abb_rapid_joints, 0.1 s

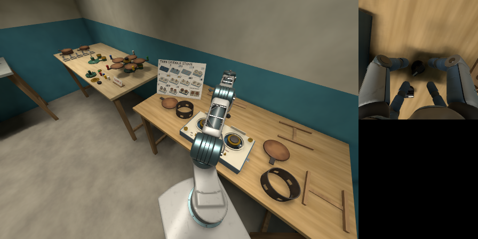R joints 18 24 61 44 -1 75 44, 615 -405 50, 0 1 -100, 9 -100 -1, 68, tips 0 -43 157, 43 0 157, 0 44 157, -43 0 158. Torso joints 596. Base. Head -19 48. Camera 15 137 717, 63 -22 -74, -32 -95 0
MoveAbsJ [17.6,24.5,61.4,43.9,-0.9,74.9,43.7], vmax, fine, tool0;
g_MoveTo 67.6;
Set_thumb [0.0,-43.0,157.3];
Set_index [43.0,0.0,156.9];
Set_middle [0.0,43.6,157.1];
Set_ring [-43.0,0.0,157.5];
Set_torso [596.3];
Set_base [0.0,0.0,0.0];
Set_head [-18.9,47.9];

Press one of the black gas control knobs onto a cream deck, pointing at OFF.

MoveAbsJ [17.2,24.9,61.1,44.4,-1.0,74.5,43.8], vmax, fine, tool0;
g_MoveTo 67.7;
Set_middle [0.0,43.7,157.0];
Set_ring [-43.3,0.0,157.6];
Set_head [-19.0,47.9];
